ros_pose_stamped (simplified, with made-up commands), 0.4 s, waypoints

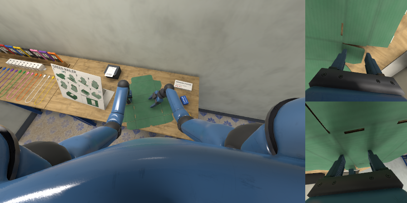R 502 -25 21, -8 62 -78, -99 -13 0, 70. L 530 178 36, -2 10 -99, -12 99 10, 56. Base. Camera 89 -5 879, 44 -4 -90, -8 -100 0
right_pose: {position: {x: 0.5019, y: -0.0249, z: 0.0208}, orientation: {x: -0.709, y: 0.624, z: 0.247, w: 0.218}}
right_gripper: {position: 0.0696}
left_pose: {position: {x: 0.5300, y: 0.1777, z: 0.0359}, orientation: {x: 0.062, y: -0.997, z: -0.052, w: 0.005}}
left_gripper: {position: 0.0558}
base: {forward: 0.0000, left: 0.0000, turn_left: 0.000}

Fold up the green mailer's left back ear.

right_pose: {position: {x: 0.5019, y: -0.0240, z: 0.0147}, orientation: {x: -0.708, y: 0.625, z: 0.245, w: 0.218}}
right_gripper: {position: 0.0700}
left_pose: {position: {x: 0.5327, y: 0.1708, z: 0.0344}, orientation: {x: 0.060, y: -0.982, z: 0.178, w: -0.011}}
left_gripper: {position: 0.0471}
base: {forward: -0.0001, left: 0.0002, turn_left: 0.000}
